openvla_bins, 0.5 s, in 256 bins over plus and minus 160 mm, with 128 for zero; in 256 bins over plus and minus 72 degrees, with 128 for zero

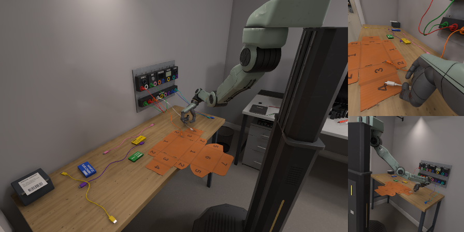R 114 60 1341, 9 100 1, -98 9 -17, 4, tips 22 40 129, 24 73 131, 8 52 89, -14 48 79. Base. Camera 689, 0 -89 -45

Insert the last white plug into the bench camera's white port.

128 130 129 128 124 127 9 128 128 128 128 128 128 128 128 128 128 128 128 128 128 128
